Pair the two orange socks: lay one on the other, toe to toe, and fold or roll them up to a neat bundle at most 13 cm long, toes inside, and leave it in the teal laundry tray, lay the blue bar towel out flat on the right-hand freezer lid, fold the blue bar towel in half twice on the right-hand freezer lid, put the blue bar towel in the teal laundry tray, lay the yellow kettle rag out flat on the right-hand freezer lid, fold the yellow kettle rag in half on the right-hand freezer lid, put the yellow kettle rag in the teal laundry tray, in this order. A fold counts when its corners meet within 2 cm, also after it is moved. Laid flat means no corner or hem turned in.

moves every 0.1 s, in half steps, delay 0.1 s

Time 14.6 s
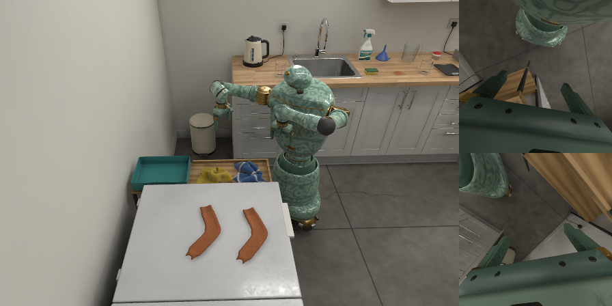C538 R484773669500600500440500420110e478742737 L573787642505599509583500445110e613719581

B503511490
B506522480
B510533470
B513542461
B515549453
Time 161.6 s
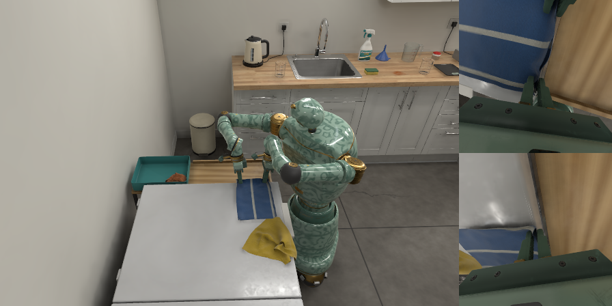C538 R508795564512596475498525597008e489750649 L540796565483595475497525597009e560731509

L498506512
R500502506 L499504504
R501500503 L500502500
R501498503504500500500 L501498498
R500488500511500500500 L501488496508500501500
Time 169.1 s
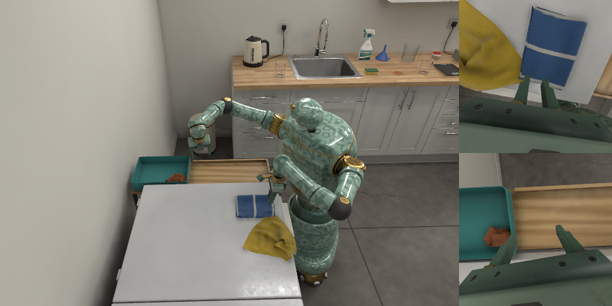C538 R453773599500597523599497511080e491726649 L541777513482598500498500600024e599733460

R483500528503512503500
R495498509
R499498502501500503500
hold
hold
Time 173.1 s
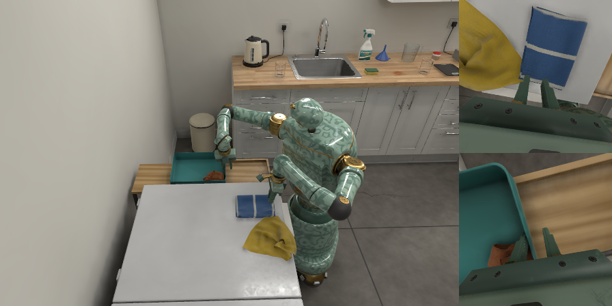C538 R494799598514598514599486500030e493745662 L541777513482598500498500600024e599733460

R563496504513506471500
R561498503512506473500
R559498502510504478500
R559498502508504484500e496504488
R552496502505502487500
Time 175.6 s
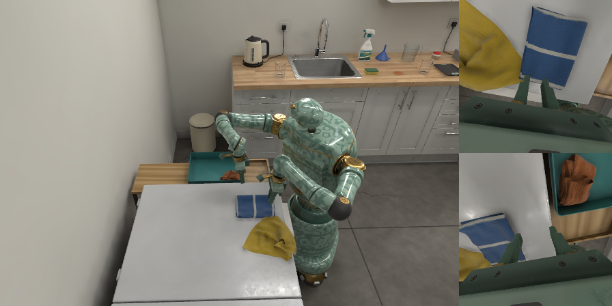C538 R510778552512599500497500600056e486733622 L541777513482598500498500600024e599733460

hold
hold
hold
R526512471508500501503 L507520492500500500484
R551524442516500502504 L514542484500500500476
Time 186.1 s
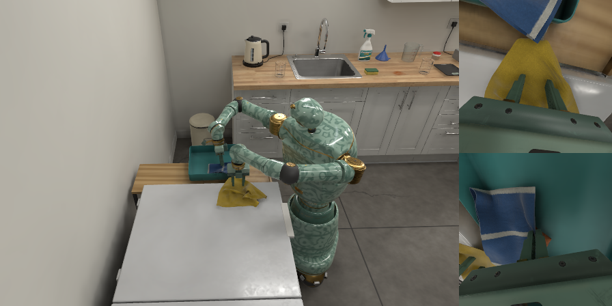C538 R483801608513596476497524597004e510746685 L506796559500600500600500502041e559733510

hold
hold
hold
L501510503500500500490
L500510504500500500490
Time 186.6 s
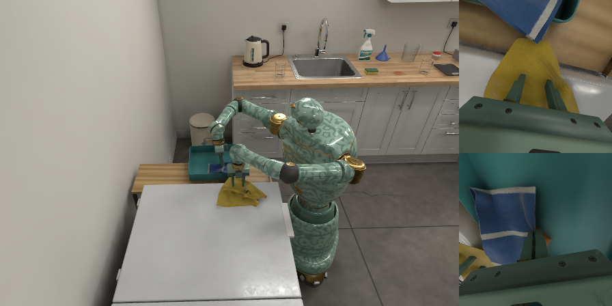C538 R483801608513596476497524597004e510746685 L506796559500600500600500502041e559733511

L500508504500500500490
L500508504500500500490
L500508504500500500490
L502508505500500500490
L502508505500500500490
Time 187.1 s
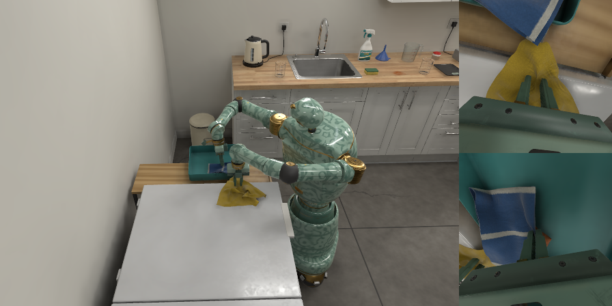C538 R483801608513596476497524597004e510746685 L505796560500600500600500502012e559733511

L500508506500500500494
L500506504500500500495
L500504504502500501500
R500494500 L500492504508500501500e500510487
R500488500 L502478505515500501500
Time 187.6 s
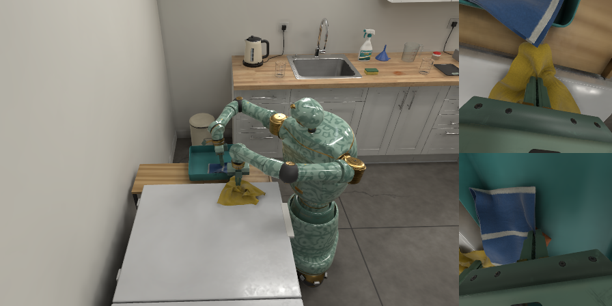C538 R483801608513596476497524597004e510746685 L505796561500600501600500502002e559733511

R502484501 L501468503519500501500
R502484501 L500466504521500501500
R500486500 L502470505519500501500
R500488500 L500472504516500502500
R503492499 L501480503511500500500
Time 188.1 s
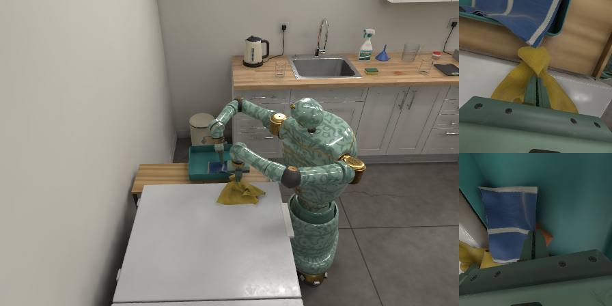C538 R483797608513596476497524597004e510746685 L506789562499599517600500502002e561734504

R502496501 L502490501504500500500
R500498500
hold
hold
hold
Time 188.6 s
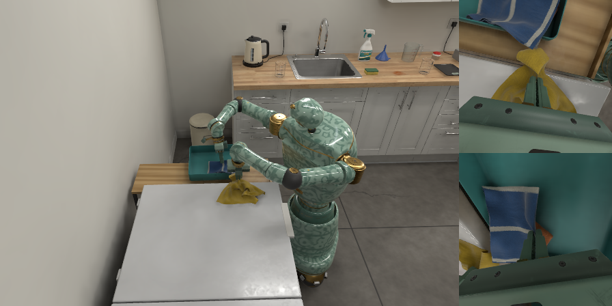C538 R483796608513596476497524597004e510745684 L506787562500598521600500502002e561734503

R501498509 L499498502504500501500
R502498518 L501496503508500501500
R502496522 L501496503511500500500
R500496523 L501496503511500500500
R500498523 L502498501508500501500
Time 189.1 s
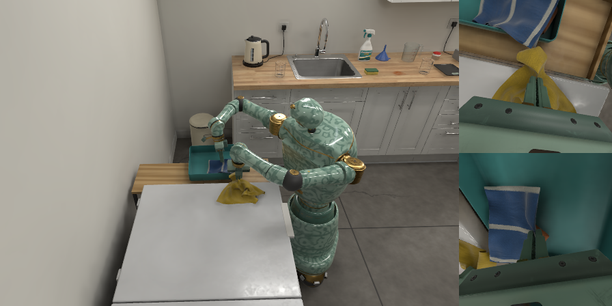C538 R483796611513596476497524597004e513745687 L505786563499596526600500502002e561736501

R501498522 L502498501508500501500
hold
R500498504 L500498500
hold
hold
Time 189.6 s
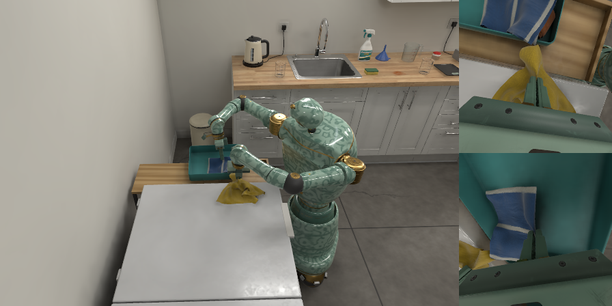C538 R483796615513596476497524597004e515745689 L505786563499595531600500503002e562737499

hold
hold
R501496503 L498486506504500501500
R500492504 L495472509506500500500
R500490504 L494466511508500501500
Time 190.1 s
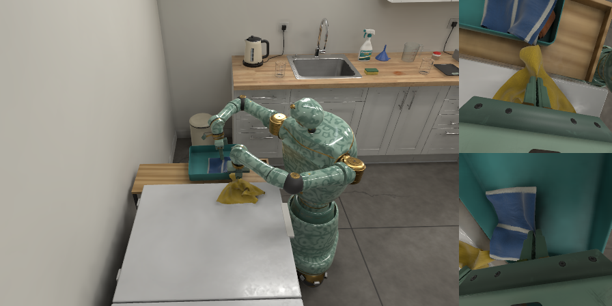C538 R483795615513596476497524597004e516745689 L505784563499595532600500503002e562736500

R500492506 L493468512508500501500
R500494511 L494476515506500500500
R500494517 L495482519
R501496522 L495488524502500501500
R501498526 L497492526
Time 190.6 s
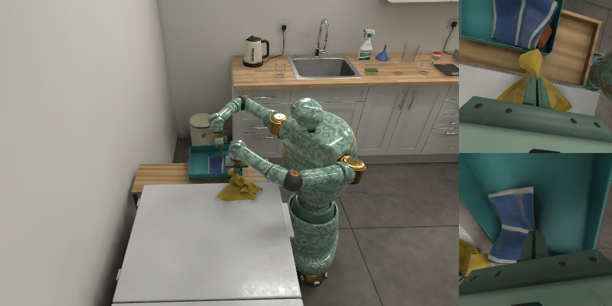C538 R483794618513596476497524597004e518745691 L503778567499593537600500503002e561734503

R500498528 L496496528
R500498528 L497498526
R500498517e509506510 L498498516
R500498506e503508503 L500498504
hold
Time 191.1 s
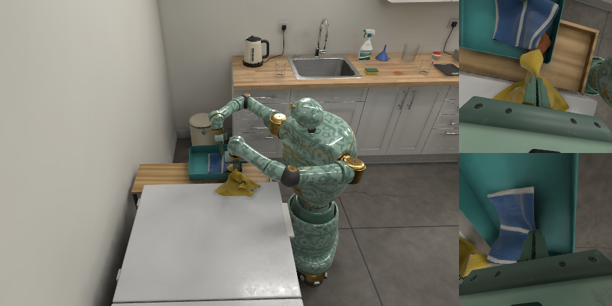C538 R483793624513596476497525597004e521746693 L502777573499593537600500503002e559734507

hold
hold
hold
hold
R501500503 L501502503
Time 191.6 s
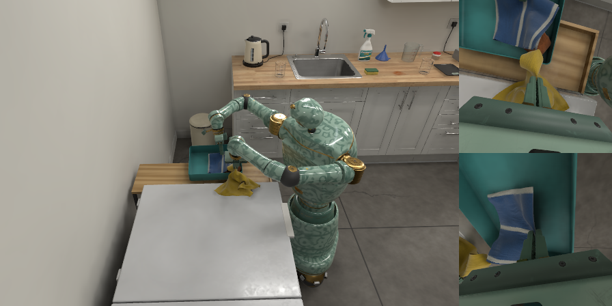C538 R483793624513596476497524597004e521746693 L502777573499593538600500503002e559734507

R501504513504500500500 L501510513
R500510523508500501500 L501520526
R499512527508500501500 L502528530
R501512526508500501500 L504528525
R500512517 L506528513
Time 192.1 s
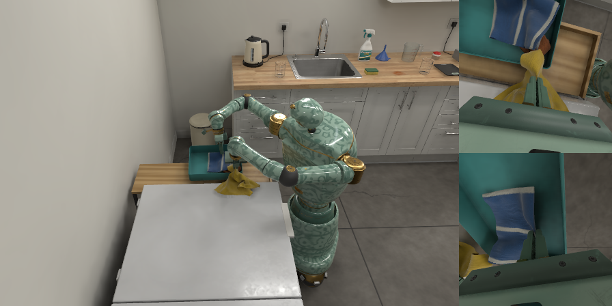C538 R483796628513597481497520598004e523746694 L503782578499593537600500502002e558737511

R500512504 L508528501498500499500
R502510494 L508526490494500500500
R502508490498502499500 L508524484489500500500
R500508487496500500500 L509522482487500500500
R500508487496500500510 L509520482487500500500
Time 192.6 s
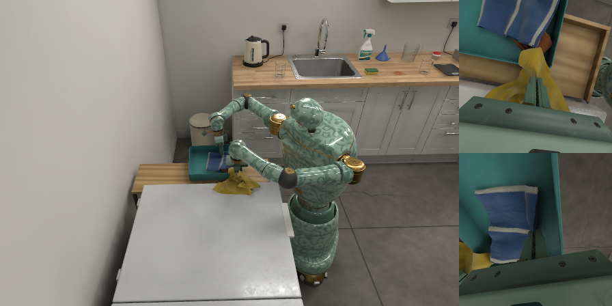C538 R483799628513597481498519598004e522746694 L504789577499595533600500502002e558739510

R503504492500500500507 L507512488492500499500
R503498499504500500510
R501496503506500500500
R500496506508500501511
R500488511515500501500
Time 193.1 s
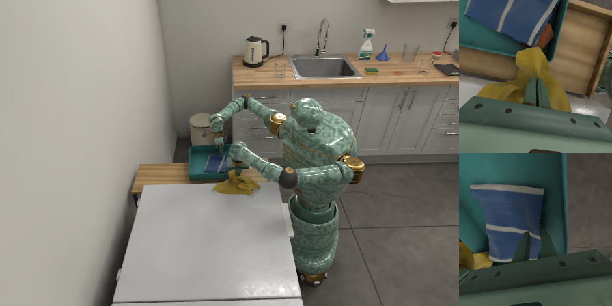C538 R483799627513598484498517599024e521746693 L505792575499596528600500502002e558739509

R501476513519500501500
R501458509517500500500 L500498500
R501442503515500501500
R497438503510500502500
R493446508506500500504
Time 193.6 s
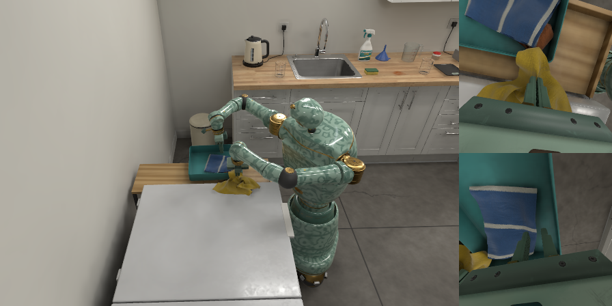C538 R483789629512599497498503600024e516744690 L505792575500596528600500502002e558739510

R485462522504500500500
R478476537
R471486543
R473492539
R481496527
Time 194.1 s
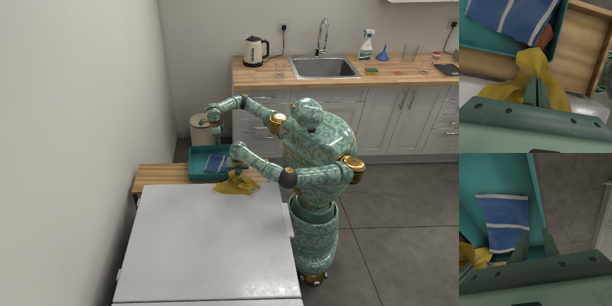C538 R477782637512599500498501600028e517744690 L505792575499596528600500502002e558739509

R493498514502500501503
hold
hold
hold
hold
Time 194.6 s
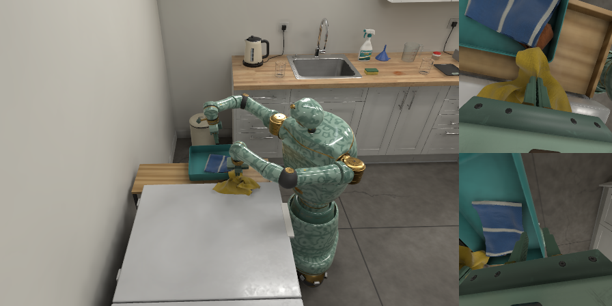C538 R476781640512599500498500600031e518744690 L505792575499596528600500502002e558739509

hold
R500516500
R500532500
R502540501
R503540499
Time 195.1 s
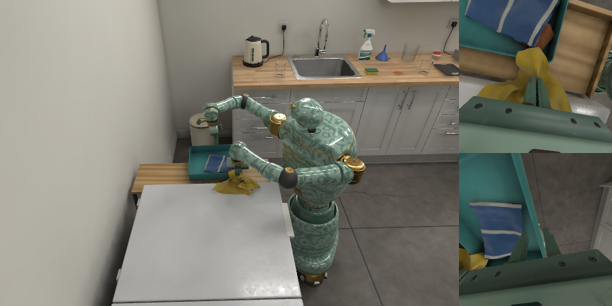C538 R475786640512599501498500600031e518744691 L505792575499596528600500502002e558739509

R503540499
R500536500500500500484
R500522500
R500506500500500500484
R500498500
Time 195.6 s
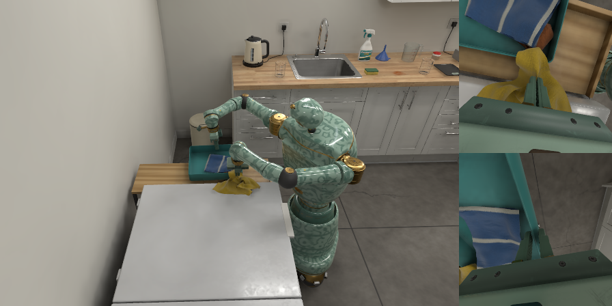C538 R475795640512599501497499600005e519745691 L505792575500596528600500502002e558739509

R498494499
hold
R500496496 L503500499
R500498487496500500500 L502500490497500501500
R502498477 L501500479494500500500
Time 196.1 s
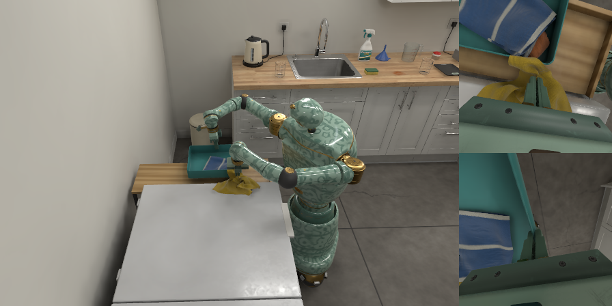C538 R475795639512599502498499600003e518745691 L505792575499596528600500502002e558739509

R502500471496500500500 L503500474494500500500
R502500471496500500500 L503502474496500500500
R502500471 L502502471494500500500
R504500472496500500500 L503500474494500500500
R504500472494500500500 L503500474494500500500
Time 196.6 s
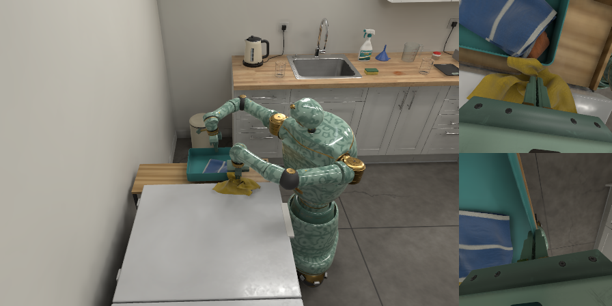C538 R475795632512599500498500600003e514745688 L505792568499597522600500502002e559737506

R502500471 L501502473494500500500
R502500471 L501502473494500500500
R503500475496500500510 L503502475494500500510
R502498484496498500507 L502502482492500499500
R502496494496498499505 L501506492487500500522
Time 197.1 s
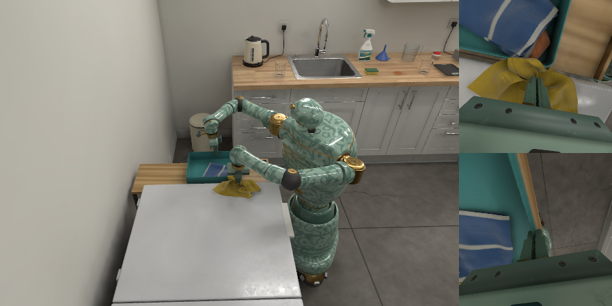C538 R475796625512599497498503600013e511745685 L505793561500599517600500502012e560735504

R502498501498500499500 L501508498483500500500
R501498503500500500509 L501508498483500500512
R502496501500500500500 L503506497484500498500
R501492498 L501502496485500499500
R500470500 L501484498491500501500
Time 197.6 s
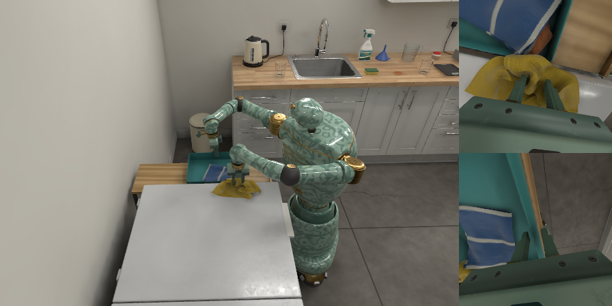C538 R475795624512599496497504600026e511745685 L506795560500600503600500502036e559732510

R503446499 L503464497
R508436490499494502500 L507452488
R513442477499484504500 L510452474
R523456455498470506500 L515456452
R532466437499460508500e468484465 L520460433e525476443
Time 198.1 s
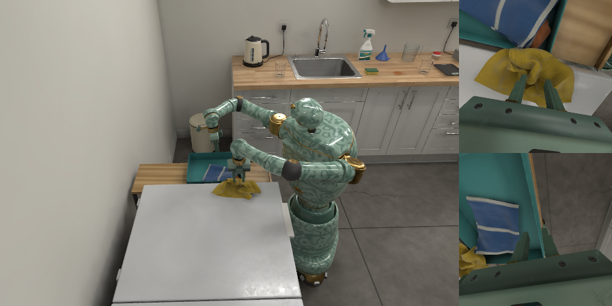C538 R477782621511599496489505599026e508744682 L507785555499600500600501502036e562725505

R538470426499454508500 L524462424e531478439
R538470425499452508500 L525460420e535476440
R538474426499452508500 L526460422e538480442
R535472428499452508500 L526462424e540476449
R536472430500452506500 L525464426e541478453
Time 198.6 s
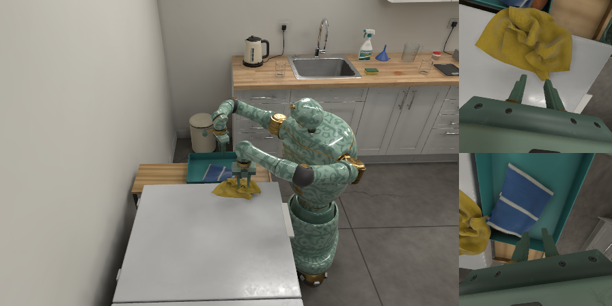C538 R486775601503600499448502586026e497738668 L512775535499600501600501502036e572719489

R534478438500458504500 L522468434
R521484459499472504500 L514476456
R511492481499488502500 L508488479
hold
hold
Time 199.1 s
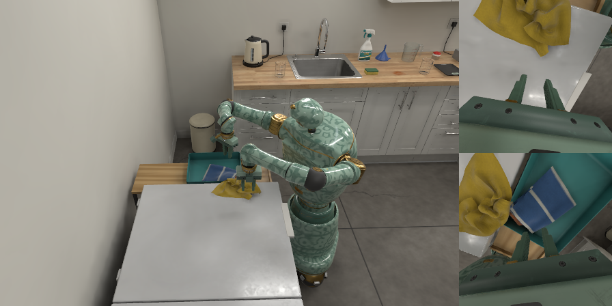C538 R492770590500600500428500569026e493735659 L516769523500600500600500502036e577716483

hold
R500498500
R500500504498506499494 L498498506500498500496
R500508523496540499500 L480502537506484507500
R498518546492578499494 L462504575512470515497
